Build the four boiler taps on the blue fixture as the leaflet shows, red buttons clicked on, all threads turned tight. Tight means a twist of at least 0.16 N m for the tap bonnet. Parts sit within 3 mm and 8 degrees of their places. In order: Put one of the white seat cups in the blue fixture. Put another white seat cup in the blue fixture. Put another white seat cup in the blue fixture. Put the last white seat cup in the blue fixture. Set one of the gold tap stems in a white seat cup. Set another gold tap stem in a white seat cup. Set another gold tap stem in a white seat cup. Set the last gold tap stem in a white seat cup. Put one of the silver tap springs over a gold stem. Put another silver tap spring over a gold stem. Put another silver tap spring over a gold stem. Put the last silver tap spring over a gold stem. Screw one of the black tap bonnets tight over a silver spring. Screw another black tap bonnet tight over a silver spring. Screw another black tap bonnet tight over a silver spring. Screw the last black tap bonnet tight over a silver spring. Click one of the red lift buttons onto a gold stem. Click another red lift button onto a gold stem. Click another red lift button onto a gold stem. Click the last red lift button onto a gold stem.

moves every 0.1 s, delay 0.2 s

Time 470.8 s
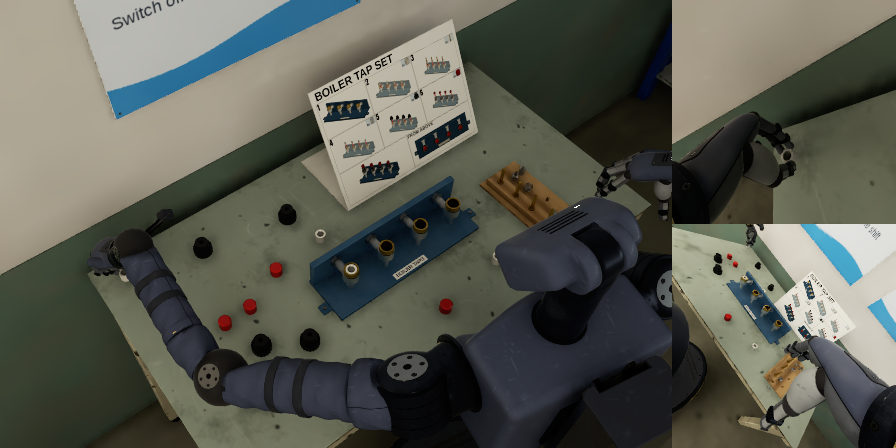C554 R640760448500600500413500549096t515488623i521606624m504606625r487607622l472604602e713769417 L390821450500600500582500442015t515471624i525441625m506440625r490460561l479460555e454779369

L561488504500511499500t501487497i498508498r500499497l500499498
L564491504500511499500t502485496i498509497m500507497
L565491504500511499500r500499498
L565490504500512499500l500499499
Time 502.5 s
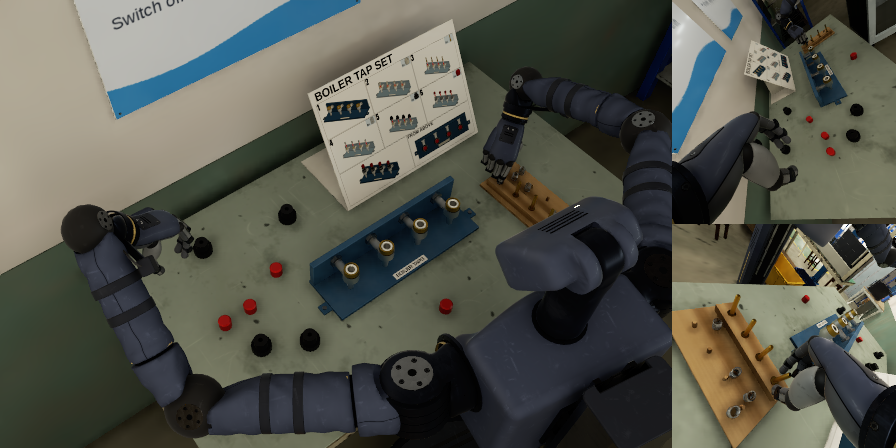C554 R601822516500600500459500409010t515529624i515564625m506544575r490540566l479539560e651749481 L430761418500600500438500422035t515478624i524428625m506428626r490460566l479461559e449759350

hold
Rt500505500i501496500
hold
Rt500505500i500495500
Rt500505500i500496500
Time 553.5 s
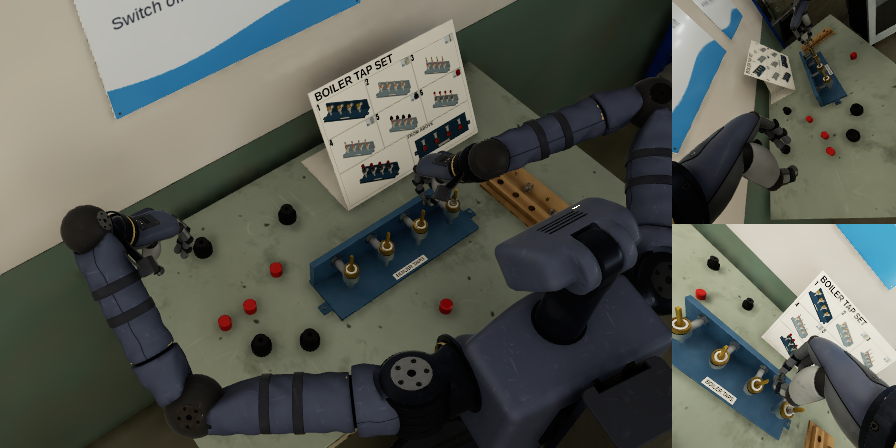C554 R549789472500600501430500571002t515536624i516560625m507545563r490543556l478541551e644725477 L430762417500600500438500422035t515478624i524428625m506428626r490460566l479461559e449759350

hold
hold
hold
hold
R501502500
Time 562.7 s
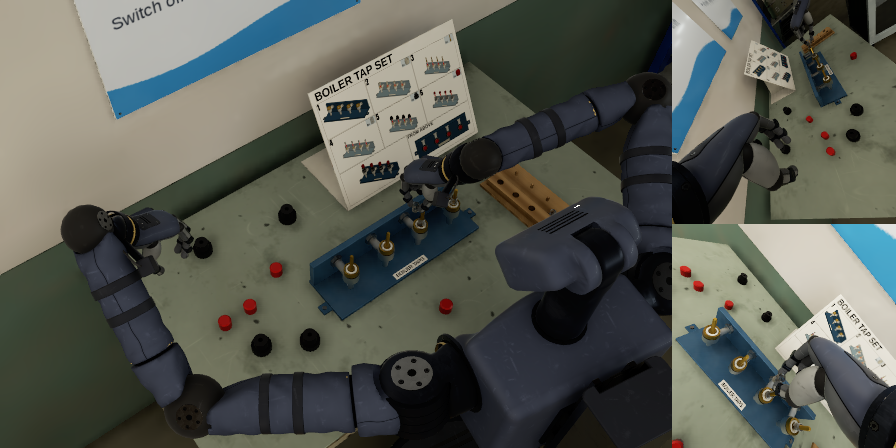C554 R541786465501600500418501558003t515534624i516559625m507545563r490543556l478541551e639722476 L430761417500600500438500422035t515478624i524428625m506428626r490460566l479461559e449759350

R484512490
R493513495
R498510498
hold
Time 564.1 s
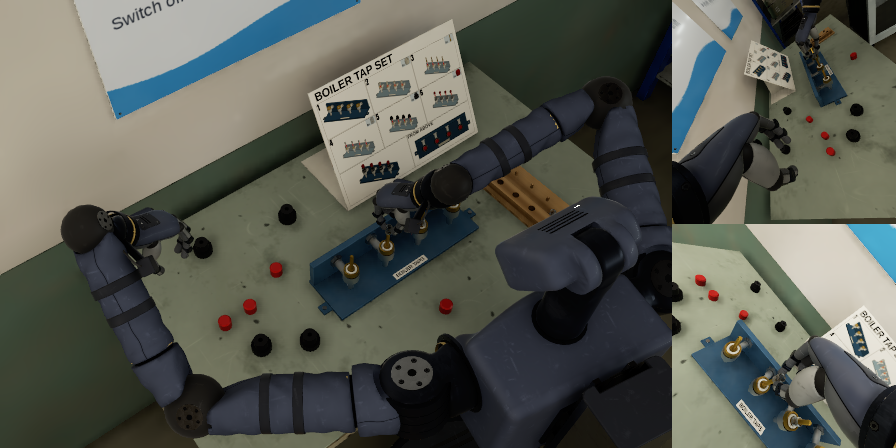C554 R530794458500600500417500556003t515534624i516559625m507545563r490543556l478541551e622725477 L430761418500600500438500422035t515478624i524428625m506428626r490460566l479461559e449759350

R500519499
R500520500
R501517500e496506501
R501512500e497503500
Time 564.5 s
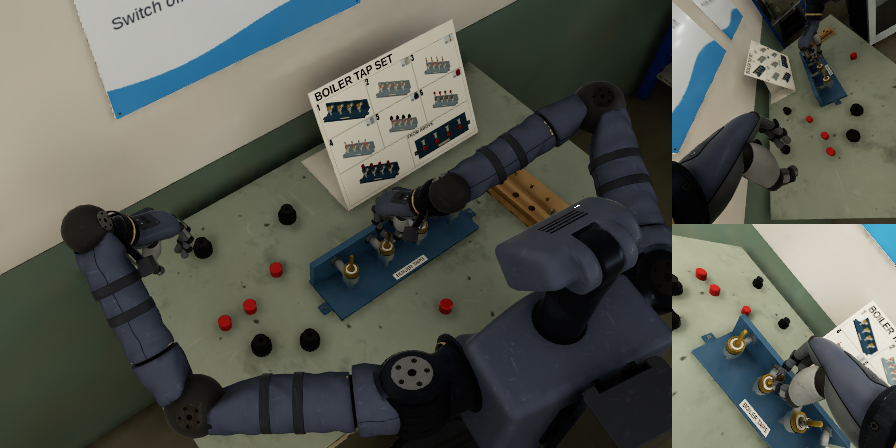C554 R529801458500600500417500556003t516534624i516559625m507545563r490543556l478541551e621729478 L430761418500600500438500422035t515478624i524428625m506428626r490460566l479461559e449759350

Re498502500
R500502500
R500500500
hold
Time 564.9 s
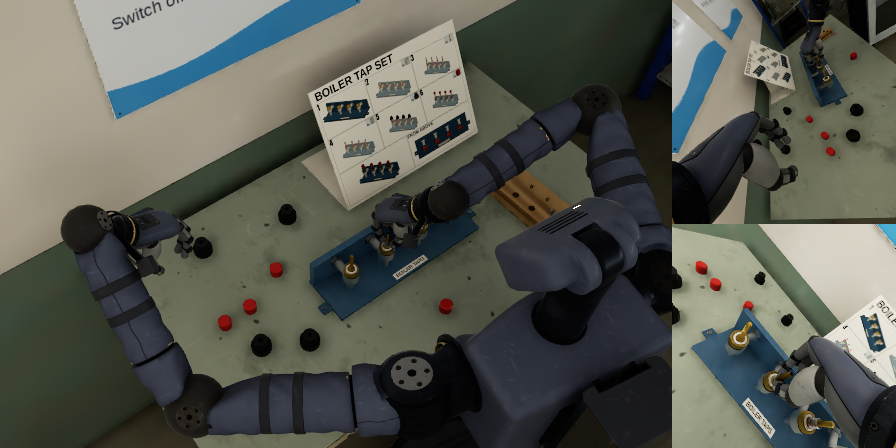C554 R530805458500600500417500556003t516534624i516559625m507545563r490543556l478541551e620731478 L430761418500600500438500422035t515478624i524428625m506428626r490460566l479461559e449759350

Rt501508498i501492498
Rt500503499i500497499
Rt500499500i500501500
Rt500498500i500502500
Rt500497500i500503500
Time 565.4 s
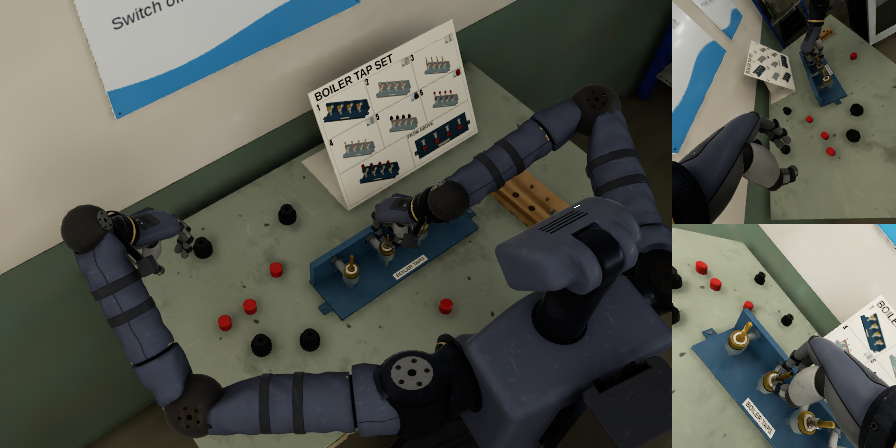C554 R530805458500600500417500556003t516534624i516559626m507545563r490543556l478541551e619731478 L430761418500600500438500422035t515478624i524428625m506428626r490460566l479461559e449759350

Rt500496500i500504500
Rt499495500i499506500m500498503r500498504l500500503
Rm500499503r500499504l500499503
Rm500499507r500498507l501498506
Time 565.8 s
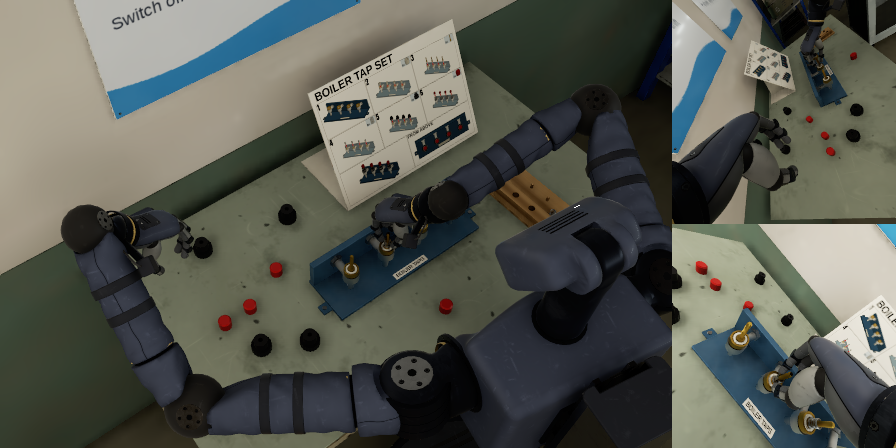C554 R530805458500600500417500556008t516531624i516562626m507545563r490543556l478541551e619731478 L430761418500600500438500422035t515478624i524428625m506428626r490460566l479461559e449759350

Rm500500504l500499504
R500499500r500500504l500500503
R501492501m500499504r500500502l500500502
R503484501r500500502
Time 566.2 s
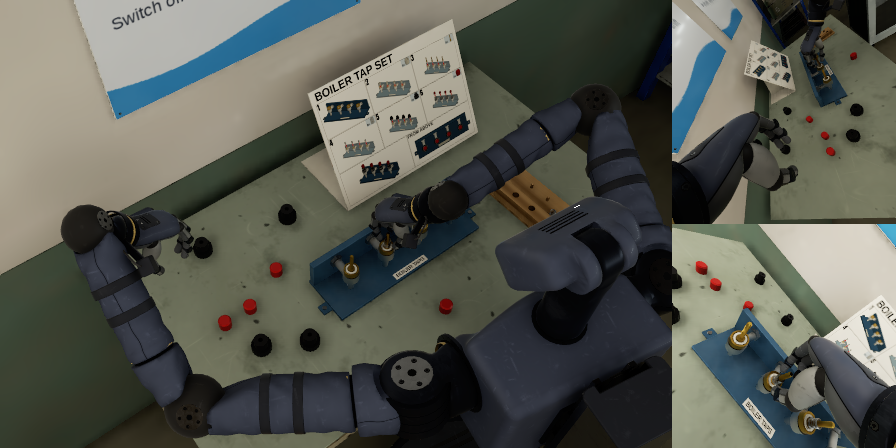C554 R530805458500600500417500556013t515527624i515567626m507544569r490541562l478540556e619731478 L430761418500600500438500422035t515478624i524428625m506428626r490460566l479461559e449759350

R511479504500501500500
R521478508500502500500m500501502r500500502l501500501
R537480514500503500500
R550483518500504499500
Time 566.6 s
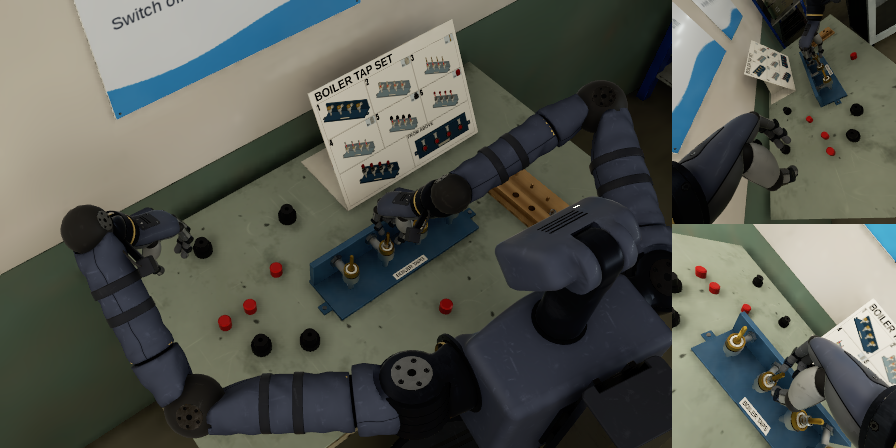C554 R531800459500600500417500556013t515527624i515567626m507542572r490541565l478540558e623728478 L429762418500600500438500422035t515478624i524428625m506428626r490460566l479461559e449759350

R559486521500505499500l500499501
R562489522500506500500e571502488
R563493523500506500500e573508482
R563497523499505499500e572515477
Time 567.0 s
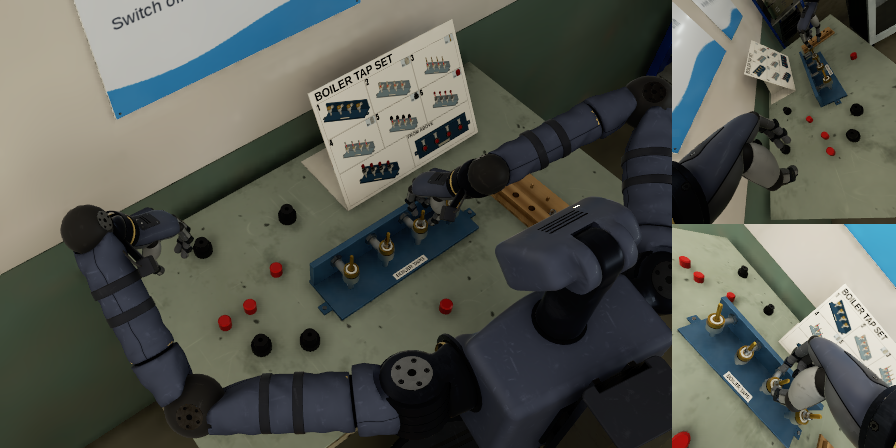C554 R551792466500600500421500561013t515527624i515567626m507543574r490541566l479539559e645725477 L430761418500600500438500422035t515478624i524428625m506428626r490460566l479461559e449759350

R563503524499505499500e570523472
R563507524500506499500
R562513523500506499500
R561517522500506499500
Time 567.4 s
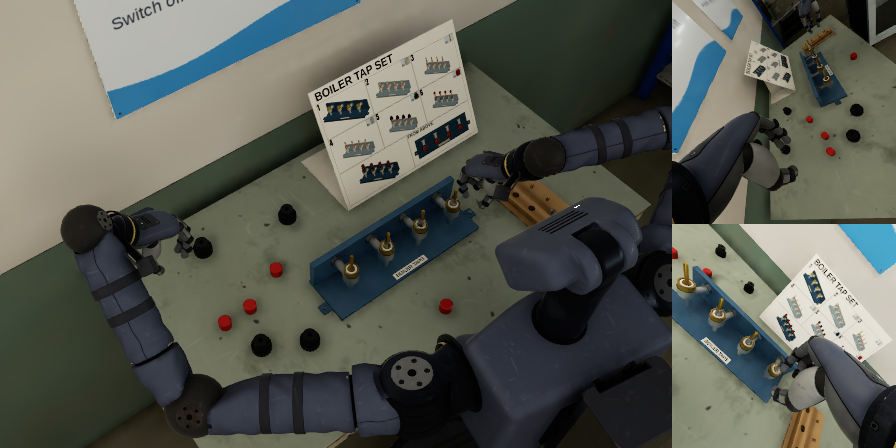C554 R578791475499600500426500567013t515527624i515567626m507543574r490541566l479539560e676731467 L430761418500600500438500422035t515478624i524428625m506428626r490460566l479461559e449759350

R560521521500505499500
R559524521500505500500
R557528521500505500500
R552532520500505499500
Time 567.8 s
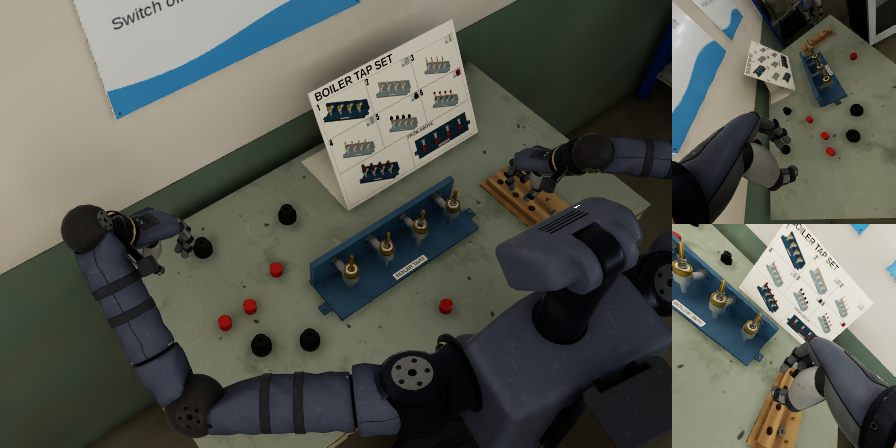C554 R604797485500600500432500573013t515527624i515567626m507543574r490541566l479539560e700748449 L430761418500600500438500422035t515478624i524428625m506428626r490460566l479461559e449759350

R539537515500504499500
R525539509
R513533505501501500500
R505524502
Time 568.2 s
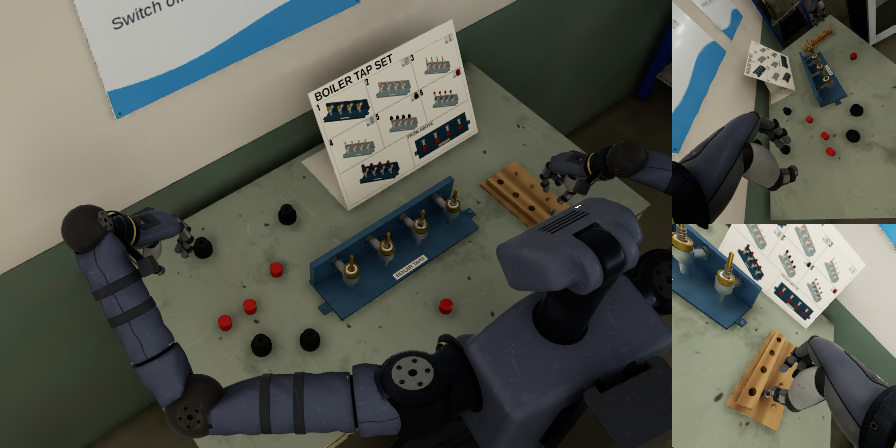C554 R625811492500600499437500578013t515527624i515567626m507543574r490541566l479539560e709759432 L430761417500600500438500422035t515478624i524428625m506428626r490460566l479461559e449759350

R501513500
hold
hold
hold
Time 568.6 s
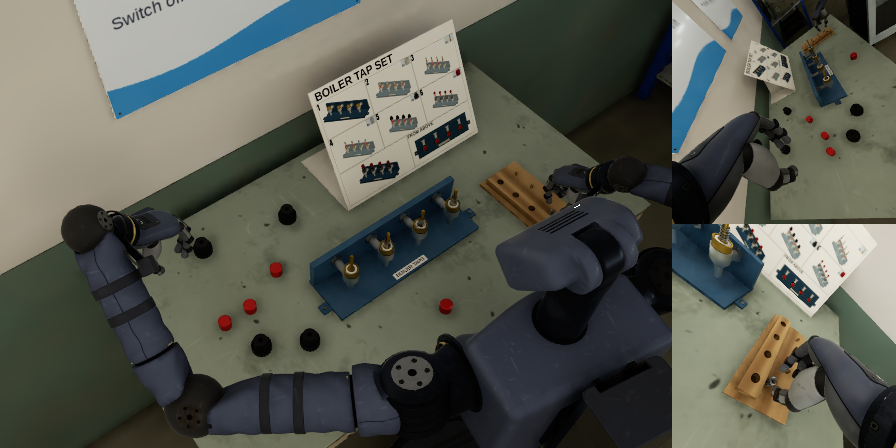C554 R629822494500600500438500578013t515527624i515567626m507543574r490541566l479539560e710759430 L430761418500600500438500422035t515478624i524428625m506428626r490460566l479461559e449759350

hold
R500506500
R500513500
R500515500
R500512500
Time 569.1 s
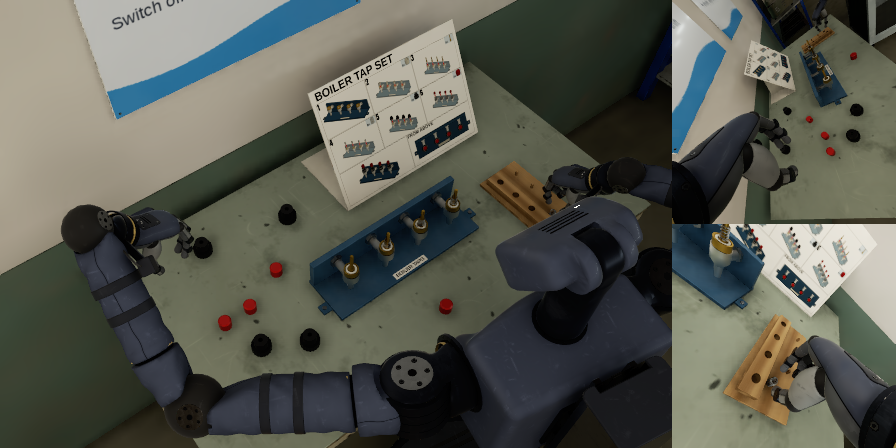C554 R629823494500600500438500578013t515527624i515567626m507543574r490541566l479539560e710759431 L430761418500600500438500422035t515478624i524428625m506428626r490460566l479461559e449759350

R500508499
hold
R500500500
hold
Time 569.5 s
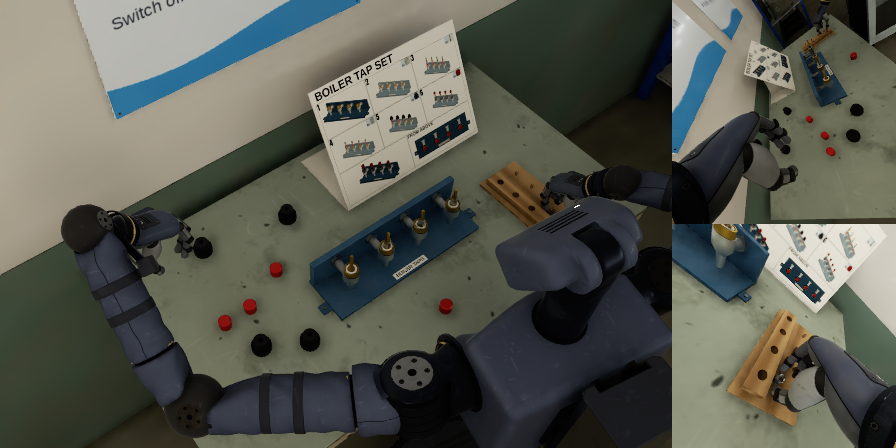C554 R629828493500600500438500578013t515527624i515567626m507543574r490541566l479539560e709758432 L430761418500600500438500422035t515478624i524428625m506428626r490460566l479461559e449759350

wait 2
Rt500505500i500494500
hold
Ri500493500
Rt500504500i501493500
Rt500504500i501493500
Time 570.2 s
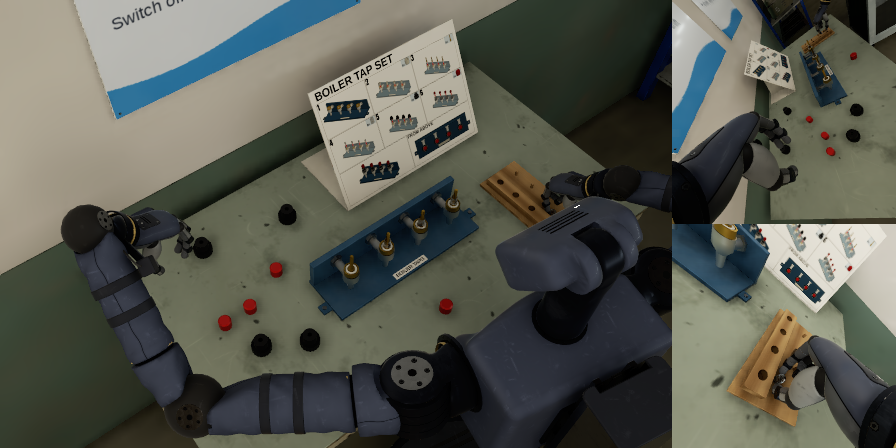C554 R629828493500600500438500578007t515531624i515562626m507543574r490541566l479539560e709758432 L430761418500600500438500422035t515478624i524428625m506428626r490460566l479461559e449759350

Rt500502500i501496499
Rt500504499i501494498r500500499l500500499
Rt501508497i502491496m500500497r500500497l501501498
Rt501511496i501489496l501500497
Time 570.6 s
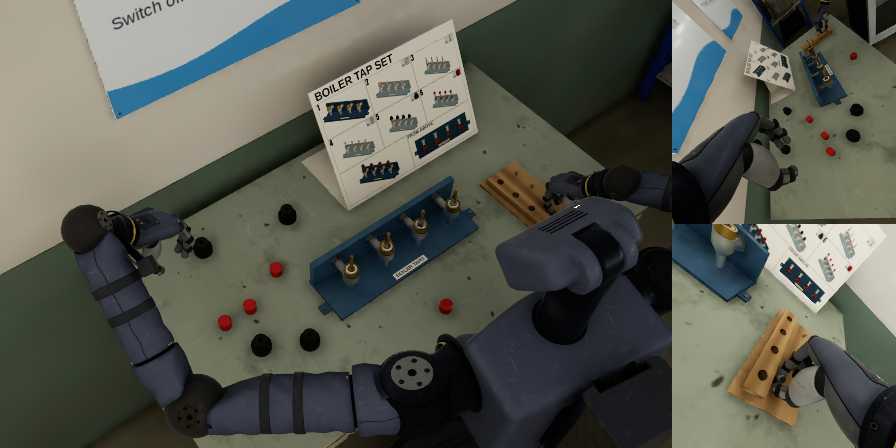C554 R629828493500600500438500578004t515532625i516558626m507544574r490541566l479539560e709758432 L430761418500600500438500422035t515478624i524428625m506428626r490460566l479461559e449759350

Rt501512496m500500497r500500497l501501497
R500495500i501490497m500500497r500500497
R500486500t501511497m500500497r500500497l501500498
R498478499m500500497r500500497l500500498
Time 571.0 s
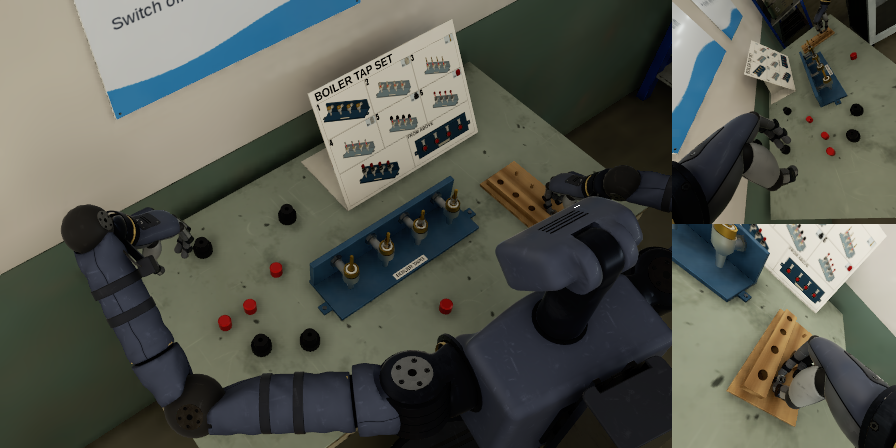C554 R629827493500600500438500578003t515533624i516558626m507544570r490541562l479540556e709758432 L430761418500600500438500422035t515478624i524428625m506428626r490460566l479461559e449759350

R495475497
R485473493500498499500i502488496m500500497r500500497l500500498
R470473488500496499500
R455476482499495500500t501510497m500500497r500501497l500501498
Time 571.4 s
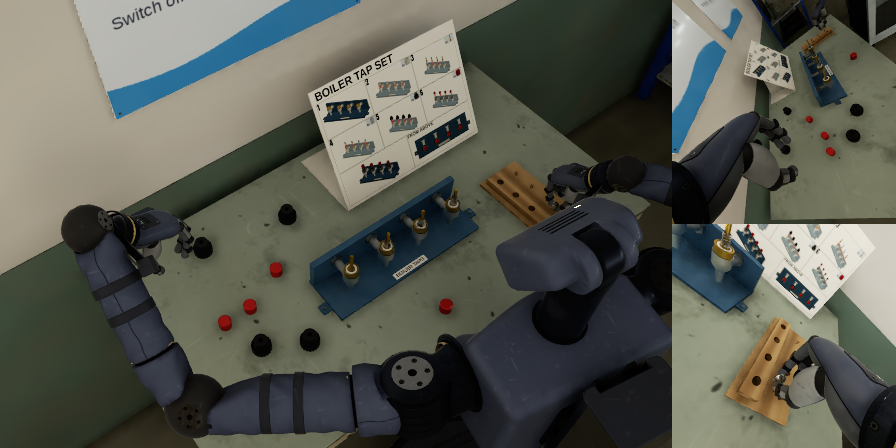C554 R627819493500600500438500578002t515534624i516558626m507544568r490541560l479540554e710758431 L430761417500600500438500422035t515478624i524428625m506428626r490460566l479461559e449759350

R446481477499494500500
R441484475500493500500i502489496m500501498
R439486474500493500500m500501498r499501499l500501499
R439486474500493500500
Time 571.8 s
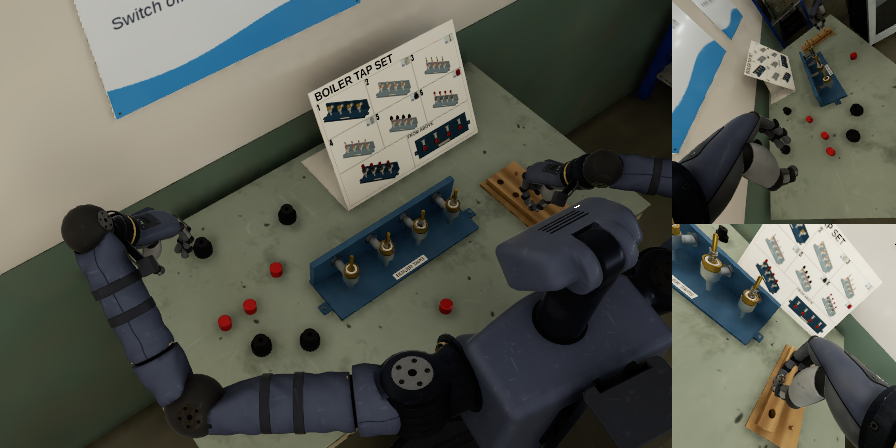C554 R607809485500600500431500573003t516533624i516557626m507544565r490541557l479541552e704754443 L430761418500600500438500422035t515478624i524428625m506428626r490460566l479461559e449759350

R440485474500493501500e445476546
R440485473500493501500e438475541
R440485473500493500500e434477536
R439485474500493500500e430479529
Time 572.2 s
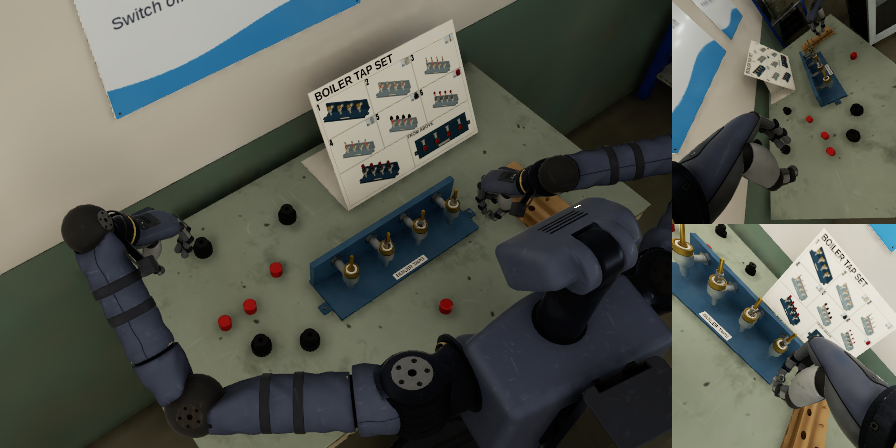C554 R582803474500600500424500565003t516533624i516557626m507545563r490542556l478541551e683744465 L430761418500600500438500422035t515478624i524428625m506428626r490460566l479461559e449759350

R439486474499493501500e430481520
R440485474500492501500
R440485473500492500500
R440485473500493500500
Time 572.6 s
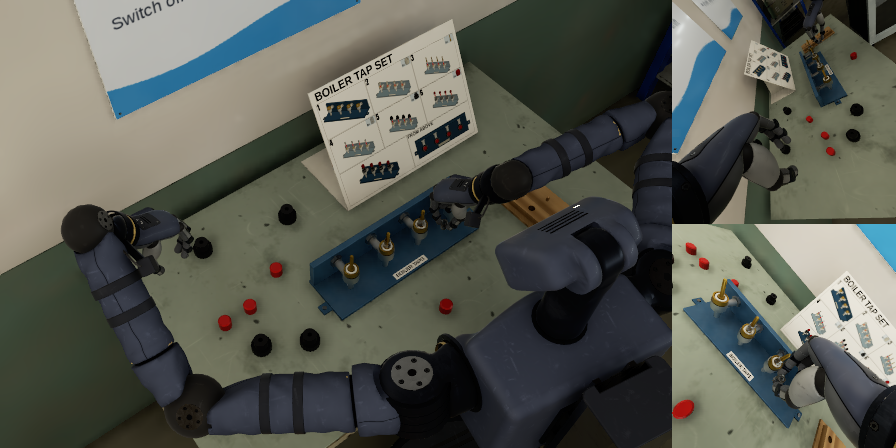C554 R555797463500600500418500557003t516533624i516557626m507545563r490542556l478541551e654735478 L430761418500600500438500422035t515478624i524428625m506428626r490460566l479461559e449759350

R440485474500493501500
R442486475500493501500
R446488476500494501500e446493487
R455494480500495501500e456496487
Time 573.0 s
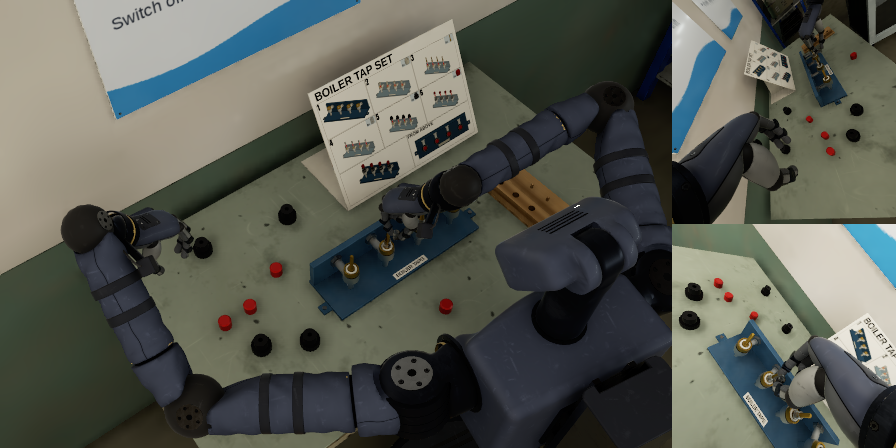C554 R529790452501600500412501548003t516533624i516557626m507545563r490542556l478541551e625730479 L430761418500600500438500422035t515478624i524428625m506428626r490460566l479461559e449759350

R468500486500496501500
R481507492500497501500
R491511497
R497510499
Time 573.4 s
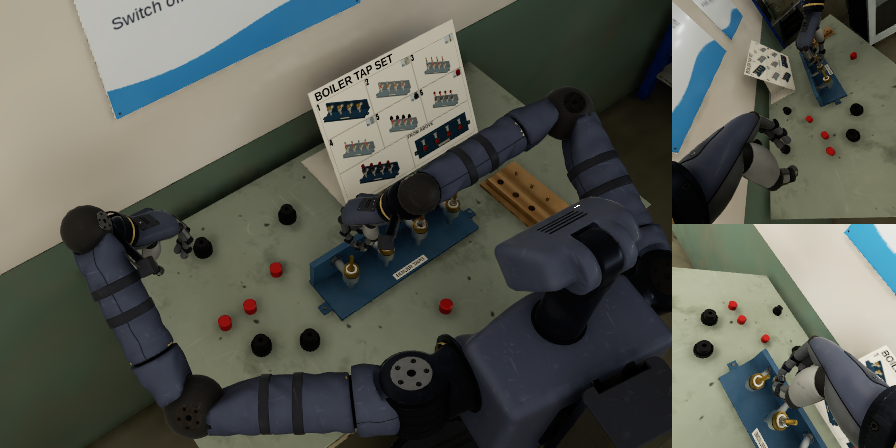C554 R511789444501600500409501541003t516533624i516557626m507545563r490542556l478541551e604729473 L429761417500600500438500422035t515478624i524428625m506428626r490460566l479461559e449759349

hold
R500501500
hold
hold
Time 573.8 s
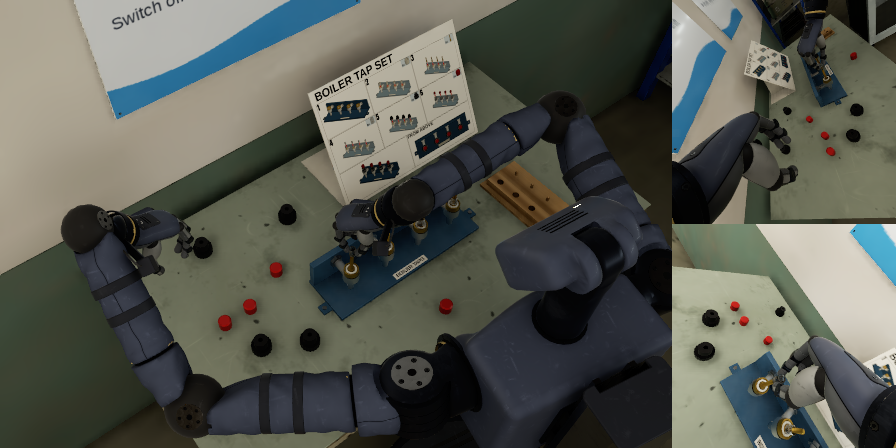C554 R510792443500600500409500541003t516533624i516557626m507545563r490542556l478541551e603730473 L430761418500600500438500422035t515478624i524428625m506428626r490460566l479461559e449759349

hold
R500502500
R499504500
R499506500
R500507501
R500511500
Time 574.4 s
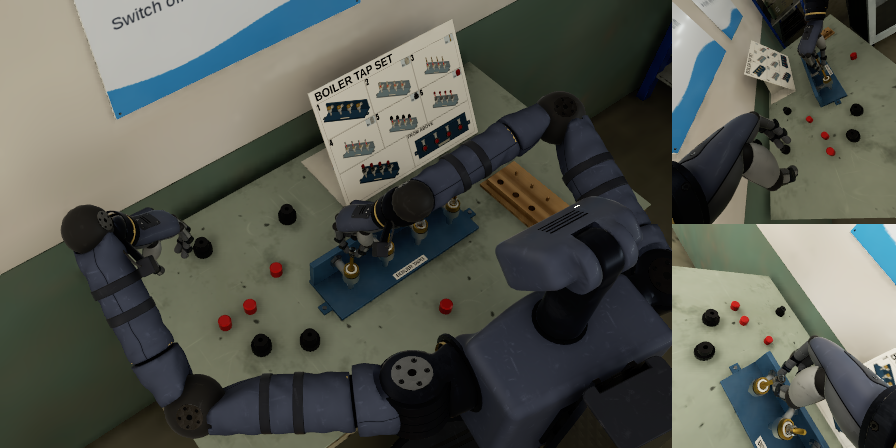C554 R510793444500600500409500541003t516533624i516557626m507545563r490542556l478541551e602731474 L430761418500600500438500422035t515478624i524428625m506428626r490460566l479461559e449759349

R500515500
R501518500
R501519500
R500517500
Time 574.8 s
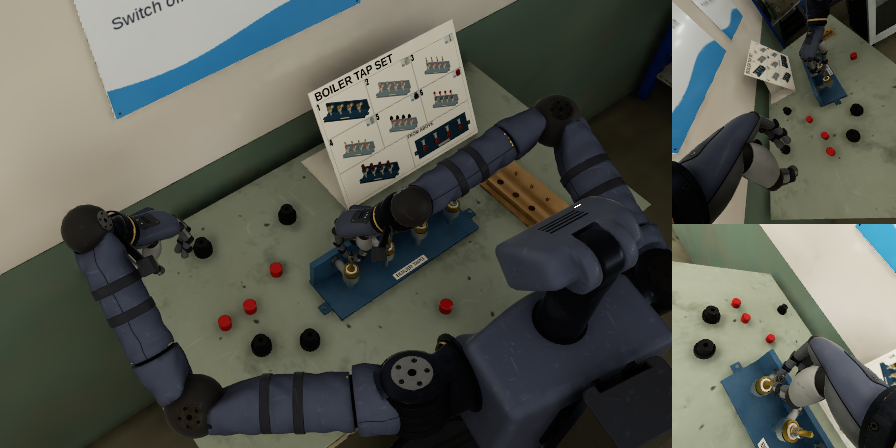C554 R510798444500600500409500541003t516533624i516557626m507545563r490542556l478541551e602733474 L430761418500600500438500422035t515478624i524428625m506428626r490460566l479461559e449759349

R500512499
R500506499
hold
hold
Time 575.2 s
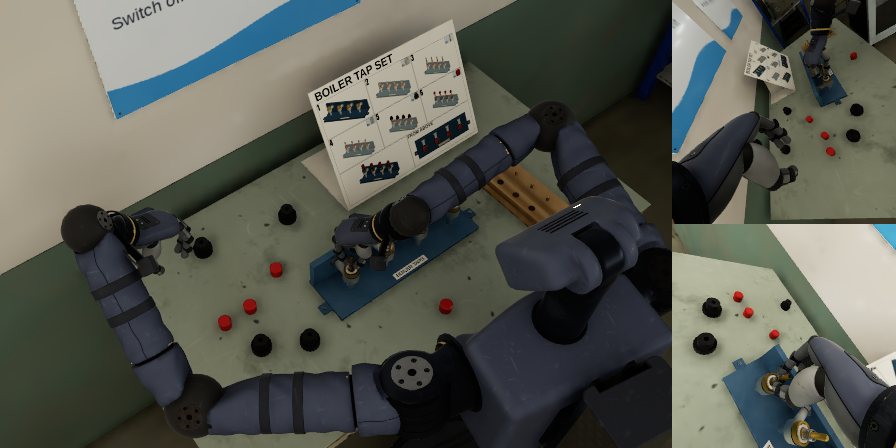C554 R510805444500600500409500541003t516533624i516557626m507545563r490542556l478541551e601737474 L430761418500600500438500422035t515478624i524428625m506428626r490460566l479461559e449759349

Rt501508498i501492498r500501499
Rt500503499i500497499r500501500
Rt500499500i500501500r500499500
Rt500498500i500502500r500499500
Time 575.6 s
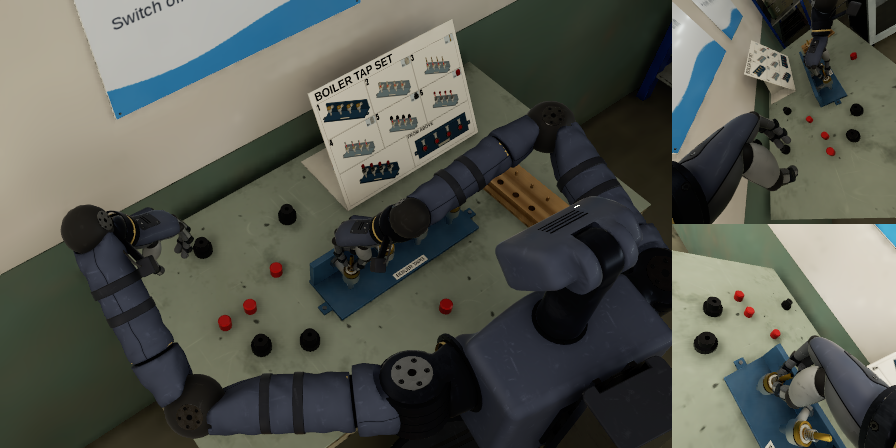C554 R510805443500600500409500541003t516533624i516558626m507545563r490542556l478541551e600738475 L430761418500600500438500422035t515478624i524428625m506428626r490460566l479461559e449759349

Rt500497500i500503500
Rt500496500i500504500
Rt500494500i499507499m500499505r500499502l500499501
Rt499497500m500499504r500499506l501498505
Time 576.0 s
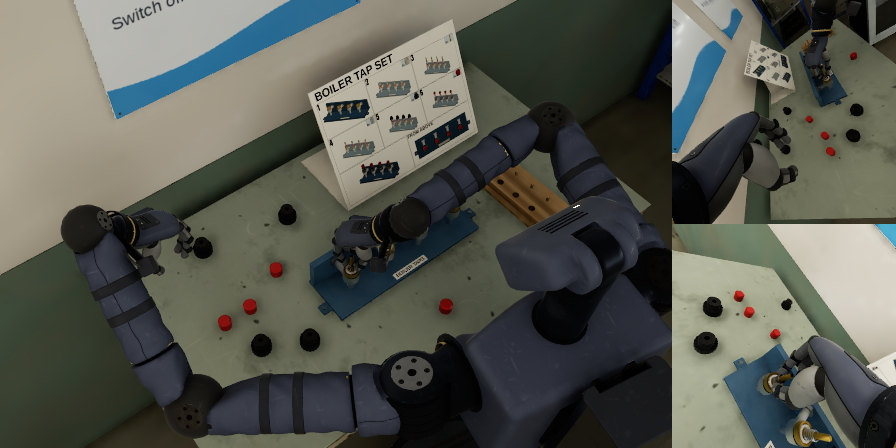C554 R510805443500600500409500541007t516531624i516560626m507545563r490541556l478541551e600738475 L430761418500600500438500422035t515478624i524428625m506428626r490460566l479461559e449759349

Rm499499508r500499505l500499504
Rm499500504l500499503
Rm499501504r500500502l500500502
R500498500m500500502r500500502
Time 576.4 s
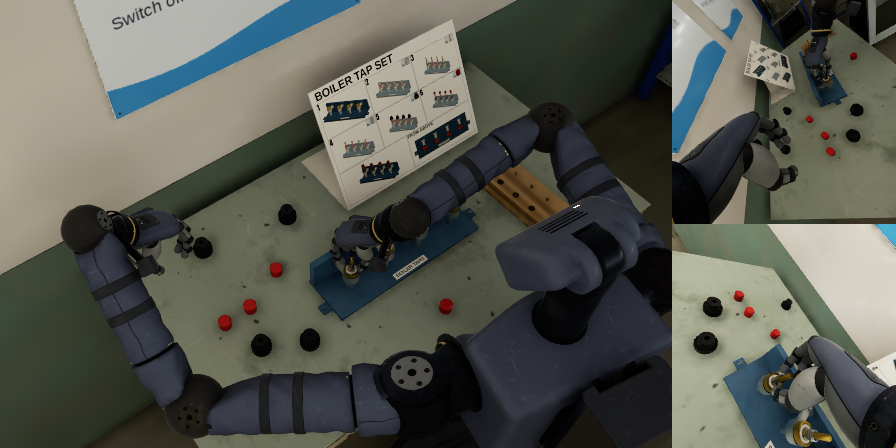C554 R510805444500600500409500541014t515527624i515567625m507544568r490540561l478540555e600738475 L430761418500600500438500422035t515478624i524428625m506428626r490460566l479461559e449759349

R500495500m500500502r500500502l501500502
Rm500500502r500500502
R501498500m500500502r500500502l500500502
Rm500500502r500500502l500500502
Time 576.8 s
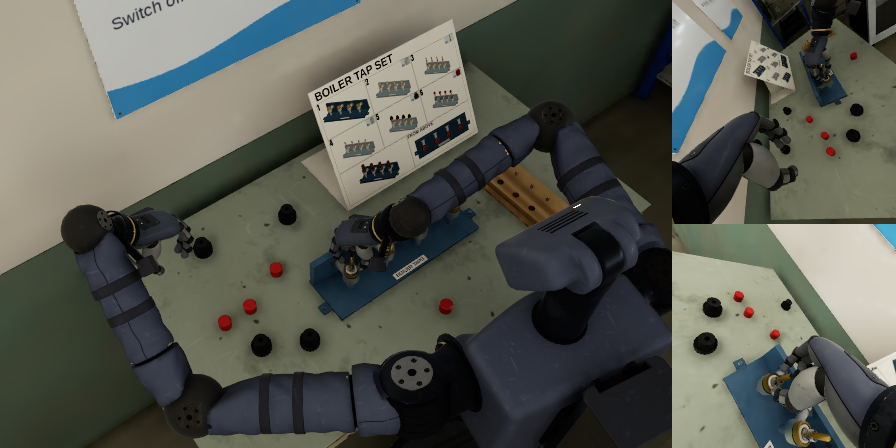C554 R510804444500600500409500541014t515527624i515568625m506543572r490540563l478540557e601737474 L430761418500600500438500422035t515478624i524428625m506428626r490460566l479461559e449759349

Rm500500502r500500502
R500500500
Rt500496501i500505502m500500505
Rt500484502i500516502m499505522
Rt500472501i503528501m498528544
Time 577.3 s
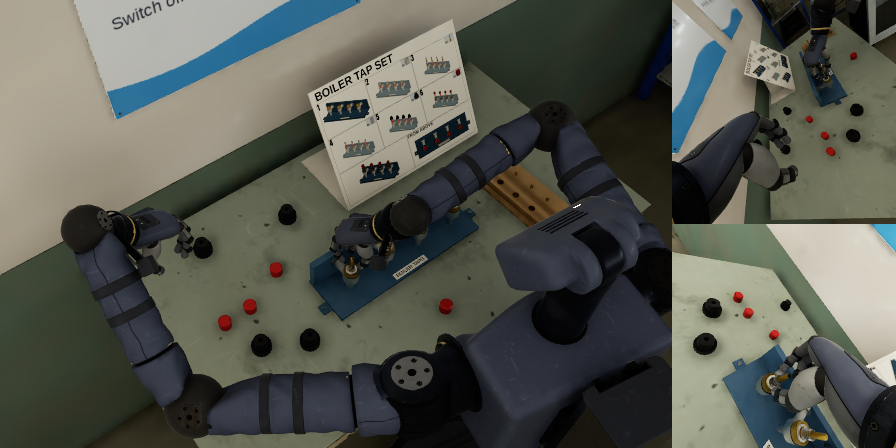C554 R510804444500600500409500541014t515527624i515568625m506543574r490540566l478539559e601737474 L430761418500600500438500422035t515478624i524428625m506428626r490460566l479461559e449759349

Rt501468499i506529498m498551545
Rt501475497i506520498m500557529
Ri506512497m502533508
Rm502518500
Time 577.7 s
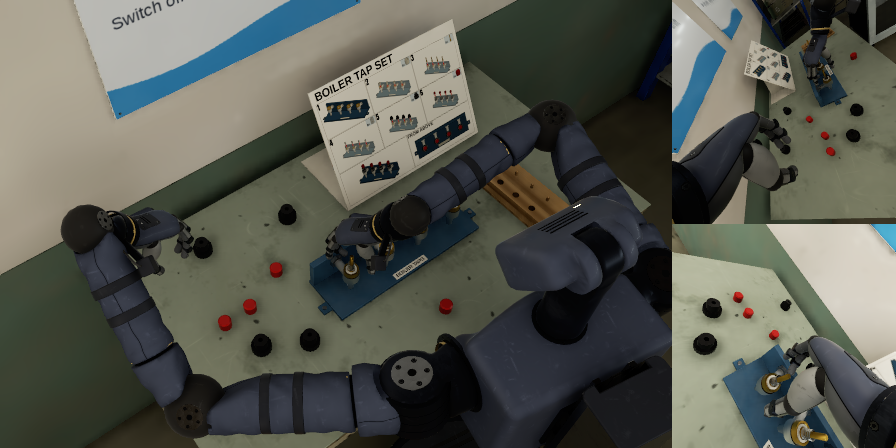C554 R510804444500600500409500541076t515497625i519598626m504578623r490540566l478539559e601737474 L430761418500600500438500422035t515478624i524428625m506428626r490460566l479461559e449759349

hold
R500499500t500504501i501494501m501496500
R500495499t500511501i501484501m500489499
R500490499t500513501i500484501m500489500
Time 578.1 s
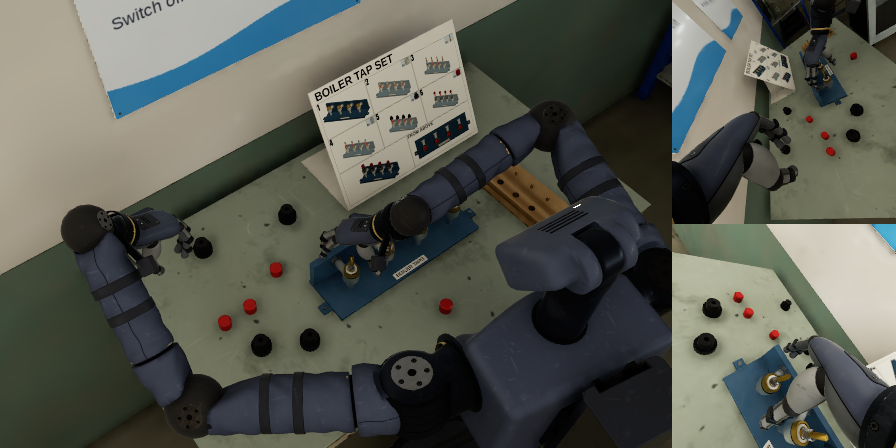C554 R510804444500600500409500541096t515488623i523606624m506605626r490540566l478539559e601737474 L430761418500600500438500422035t515478624i524428625m506428626r490460566l479461559e449759349

R498489497t500513500i500488500m500488500
R496490495500499500500t499511500i500489500m500488500
R494494491t499511500i500495500m500489500
R491497487500498500500t500506500i500495500m500495500
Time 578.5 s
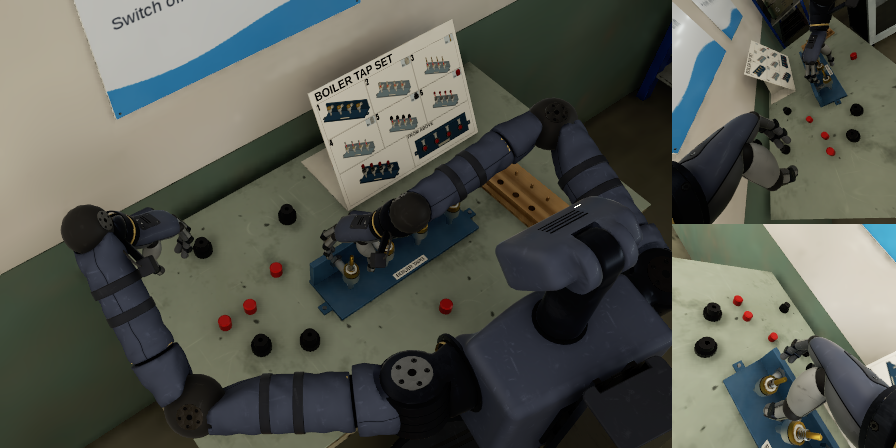C554 R509800443500600500409500541071t516503624i524588625m506590625r490540566l478539559e601735474 L430761418500600500438500422035t515478624i524428625m506428626r490460566l479461559e449759349

R488502482500497500500t500504500i500498500m500497500
R485507478500497500500
R481513472500496500500t500506500i500496500m500496500r500500498l501500499e474523490
R478518468500495500500t500501500i500499500m500499500r500500499l501500500e470543489
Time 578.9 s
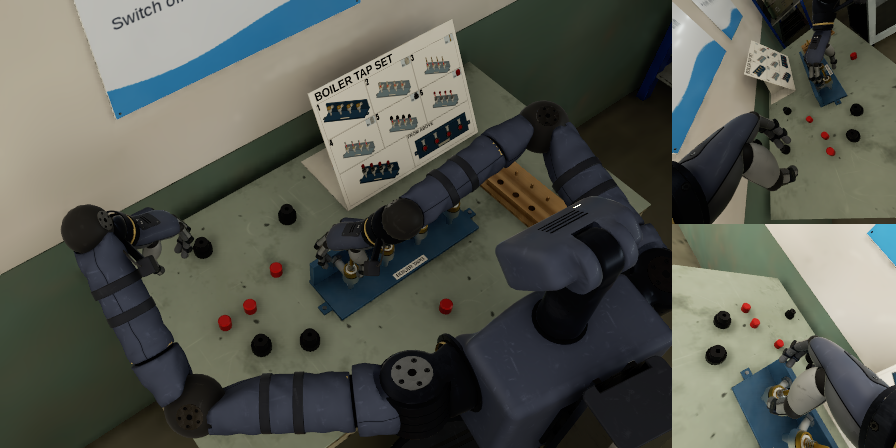C554 R505800436500600500407500537056t515511624i524582625m506582625r490540566l478539559e596735472 L430761418500600500438500422035t515478624i524428625m506428626r490460566l479461559e449759350

R477522467500495500500t500505500i500497500m500497500r500500499l501500499e471553487
R479522469500495501500t500498500i500501500m500501500r500500501l500500501e475551484 Le500501501
R482522473500496501500t500499500e481542484
R485520478500497501500i500502500m500502500e485536484
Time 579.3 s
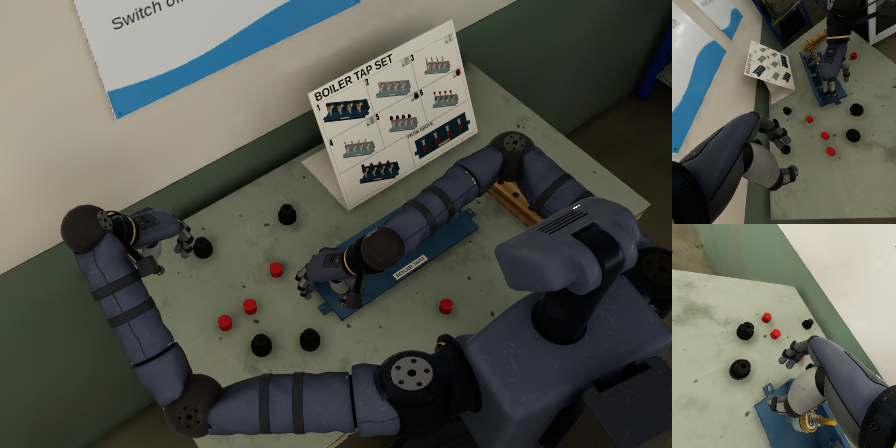C554 R496808423501600500405501531049t515515624i524579625m506579625r490540565l479539559e584749467 L430762418500600500438500422035t515478624i524428625m506428626r490460566l479461559e449759350

R490518484500498500500e489525487
R493517489500498500500e493516491
R496514494e496511494
R499511497e499513496
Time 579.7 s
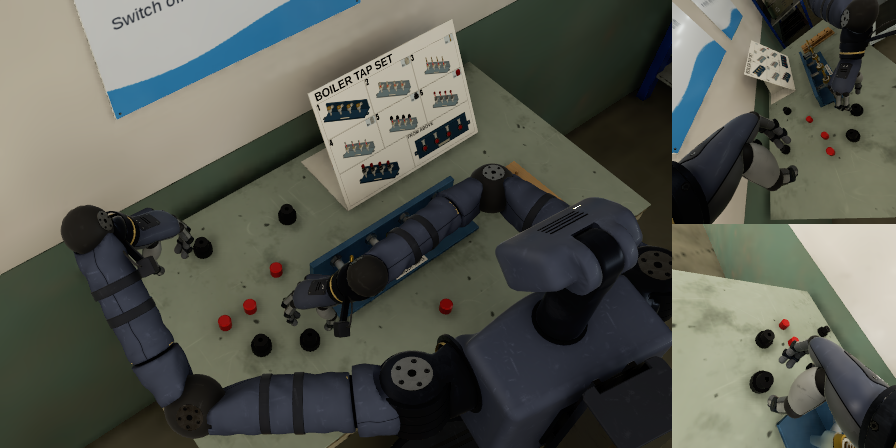C554 R490816415501600500404501527052t515513624i524581625m506581625r490540566l479539560e577765460 L430761417500600500438500422035t515478624i524428625m506428626r490460566l479461559e449759350

R500506499e501508499
Re501503500
hold
hold
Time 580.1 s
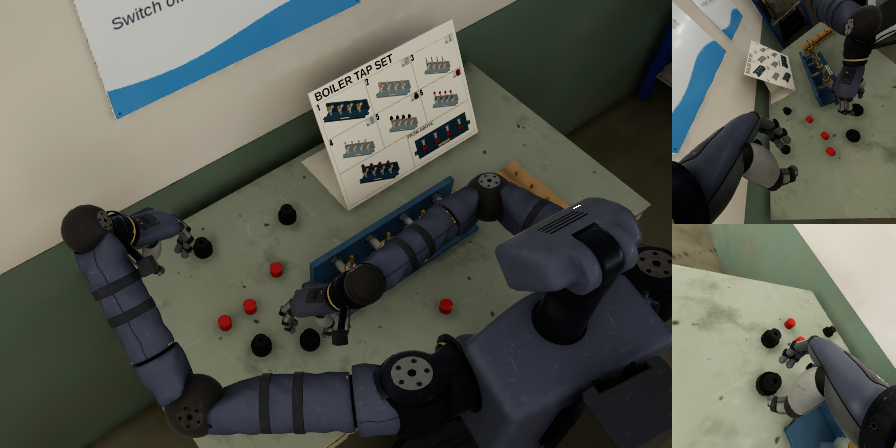C554 R489820413500600500403500526053t515513624i524581625m506581625r490540566l479539560e576769458 L430761418500600500438500422035t515478624i524428625m506428626r490460566l479461559e449759350

hold
R501511500e502514498
R501521500e504525496
R500525501e504525495
R500522501e504522495
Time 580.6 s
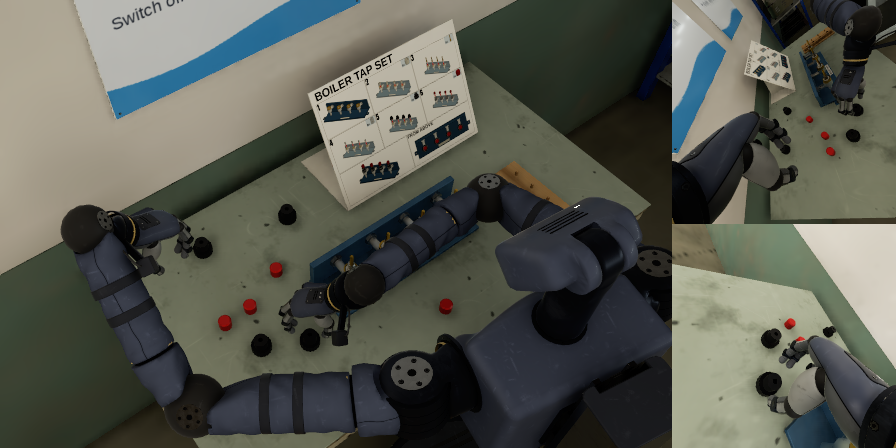C554 R489821413500600500403500526053t515513624i524581625m506581625r490540566l479539560e576771458 L430761417500600500438500422035t515478624i524428625m506428626r490460566l479461559e449759350

R500514500e503515496
hold
hold
R501500499
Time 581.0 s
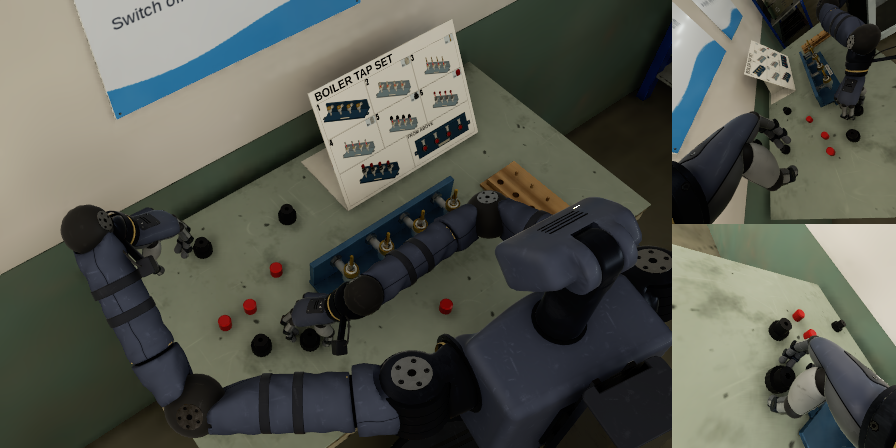C554 R489830414500600500404501526053t515513624i524581625m506581625r490540566l479539560e578781456 L430761418500600500438500422035t515478624i524428625m506428626r490460566l479461559e449759350

Rt500505500i500496500m500496500
Ri500495500m500495500
Rt500505500i500495500m500495500
Rt500504500i500495500m500495500
